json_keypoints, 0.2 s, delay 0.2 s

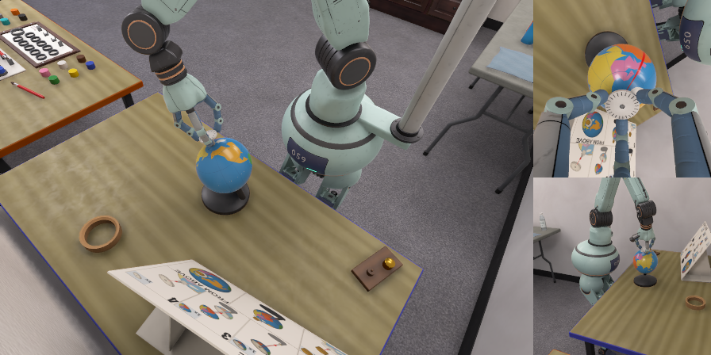R 322 -150 231, -12 38 -92, -41 82 39, 42, tips 0 -29 146, 25 15 146, -25 14 147. Base. Camera 662 270 741, -51 -35 -78, -63 78 6
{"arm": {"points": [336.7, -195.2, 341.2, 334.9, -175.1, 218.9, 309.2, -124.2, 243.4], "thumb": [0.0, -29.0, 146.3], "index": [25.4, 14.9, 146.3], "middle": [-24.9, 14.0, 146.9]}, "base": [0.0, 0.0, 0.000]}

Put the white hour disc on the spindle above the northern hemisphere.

{"arm": {"points": [335.5, -191.3, 332.6, 330.7, -165.1, 213.2, 311.2, -126.5, 231.8], "thumb": [0.0, -23.2, 144.6], "index": [17.9, 10.2, 143.6], "middle": [-17.5, 9.4, 144.5]}, "base": [-0.2, 0.2, 0.000]}
